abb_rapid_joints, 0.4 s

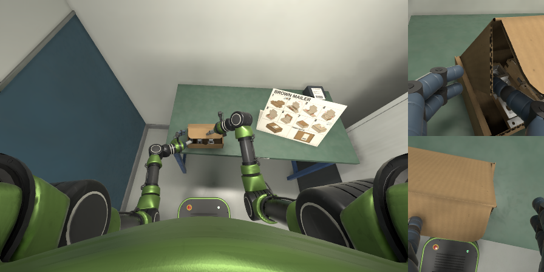R joints -9 2 108 36 -93 83, 531 -94 187, 39 0 -92, 24 -97 10, 126, tips 0 -75 146, 12 74 147, -12 74 147. L joints 6 -8 85 76 -69 7, 547 109 112, 85 -37 -39, -40 -92 0, 30, tips 0 24 145, 12 -23 147, -12 -23 147. Torso joints 770. Base. Head 0 62. Camera 97 0 937, 47 0 -88, 0 -100 0
T_ROB_R: MoveAbsJ [-8.7,1.8,108.3,36.4,-92.6,83.1], vmax, fine, tool0;
T_ROB_R: g_MoveTo 126.1;
T_ROB_R: Set_thumb [0.0,-75.3,145.7];
T_ROB_R: Set_index [11.5,74.2,146.7];
T_ROB_R: Set_middle [-11.5,74.2,146.5];
T_ROB_L: MoveAbsJ [6.5,-8.5,85.1,76.3,-69.4,6.9], vmax, fine, tool0;
T_ROB_L: g_MoveTo 30.2;
T_ROB_L: Set_thumb [0.0,24.2,145.4];
T_ROB_L: Set_index [11.5,-23.0,146.7];
T_ROB_L: Set_middle [-11.5,-23.2,146.7];
Set_torso [770.1];
Set_base [0.0,0.0,0.0];
Set_head [0.0,62.0];

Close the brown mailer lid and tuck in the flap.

T_ROB_R: MoveAbsJ [-8.9,2.0,107.9,35.9,-92.4,83.1], vmax, fine, tool0;
T_ROB_R: Set_thumb [0.0,-72.3,147.0];
T_ROB_R: Set_index [11.5,74.1,146.8];
T_ROB_R: Set_middle [-11.5,74.2,146.7];
T_ROB_L: MoveAbsJ [12.0,-12.1,93.7,70.6,-76.2,14.9], vmax, fine, tool0;
T_ROB_L: g_MoveTo 40.2;
T_ROB_L: Set_thumb [0.0,30.0,145.5];
T_ROB_L: Set_index [11.5,-28.8,146.8];
T_ROB_L: Set_middle [-11.5,-28.5,146.7];
Set_base [-0.1,0.1,0.0];
